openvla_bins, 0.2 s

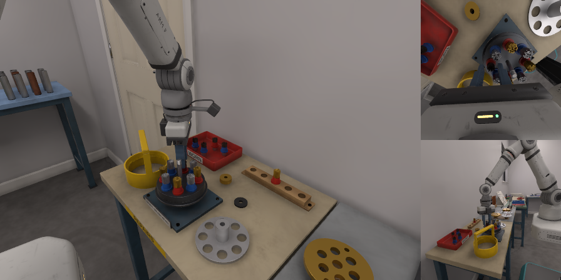R -75 52 624, 1 88 47, -3 47 -88, 31. Base. Camera 1243, -1 -88 -47

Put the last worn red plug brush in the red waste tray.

129 137 133 128 128 128 71 128 128 128
